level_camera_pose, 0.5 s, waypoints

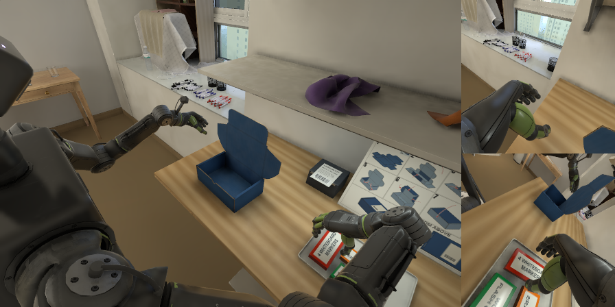R 293 585 336, 6 100 5, -69 0 72, 65, tips 15 7 124, 21 87 125, 4 87 125, -13 88 122, -27 88 110. L -117 519 867, 72 69 5, 7 0 -100, 60, tips 15 -9 124, 21 -84 126, 4 -84 125, -13 -85 121, -28 -87 109. Base. Camera 1518, 0 61 79, 100 -1 0
R573646334506600505431500572065t500500500i500500500m500500500r500500500l500500500 L471630467572569505507500400060t500500500i500500500m500500500r500500500l500500500 B500500500

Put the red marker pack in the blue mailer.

R574656334506600506431500572065r500501500l499502499 Ll500501500
